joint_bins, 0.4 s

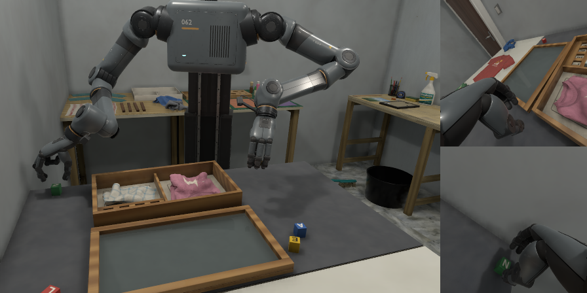R joints -11 44 -23 105 -7 -86 104, 425 -442 66, 2 -9 -100, 30 -95 9, 44, tips 17 17 124, 26 77 125, 6 77 124, -13 40 67. L joints 3 72 -53 137 3 -57 79, 407 179 151, 0 -9 -100, -100 5 0, 33, tips 17 -22 124, 26 -71 124, 6 -71 125, -15 -71 121. Torso joints 787. Base. Camera 1332 114 541, -93 -4 -36, -6 100 4

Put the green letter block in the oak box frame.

130 124 124 116 124 137 132 116 128 128 128 128 128 128 128 128 128 128 128 128 128 128 128 128 128 128 128 87 128 128 128 128 128 128 128 128 128 128 128 128 128 128 128 128
